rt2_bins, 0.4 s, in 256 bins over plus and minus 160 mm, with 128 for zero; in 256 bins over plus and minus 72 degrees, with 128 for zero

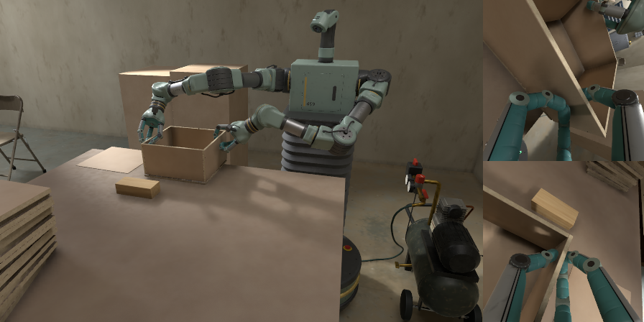R 503 -627 118, 71 0 -71, 0 -100 0, 2, tips 0 -17 145, 4 0 146, -5 1 147. L 385 -368 97, 0 -82 -58, 0 -58 82, 11, tips 0 26 133, 6 -2 126, -7 -3 127. Camera 1561 86 570, -88 -27 -39, -29 96 -1

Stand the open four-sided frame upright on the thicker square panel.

0 128 128 127 128 128 128 250 128 117 135 144 136 143 112 136 143 128 127 127 128 128 128 255 128 132 134 135 124 135 122 125 136
